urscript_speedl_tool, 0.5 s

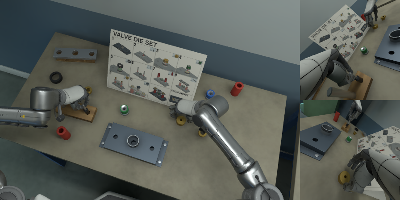R 136 1104 415, 0 100 0, -88 0 47, 53, tips 13 16 134, 26 86 136, 6 85 135, -11 43 72. L -293 1045 452, 0 100 0, -75 0 -66, 0, tips 17 -39 134, 18 -59 135, 7 -49 68, -11 -45 61. Base. Camera 1157, 0 91 41, 100 1 0

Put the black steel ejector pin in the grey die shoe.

speedl(in_tool([0.000, 0.000, 0.000, 0.00, 0.00, 0.00]), a=5) # right
rq_move(124) # right
set_thumb([0.000, 0.000, 0.000]) # right
set_index([0.000, 0.000, 0.000]) # right
set_middle([0.000, 0.000, 0.000]) # right
set_ring([0.000, 0.000, 0.000]) # right
speedl(in_tool([0.110, -0.104, -0.053, 0.03, 0.01, 0.35]), a=5) # left
rq_move(255) # left
set_thumb([0.000, 0.000, 0.000]) # left
set_index([0.000, 0.000, 0.000]) # left
set_middle([0.000, 0.000, 0.000]) # left
set_ring([0.000, -0.003, -0.003]) # left
set_base([0.000, 0.000, 0.000])
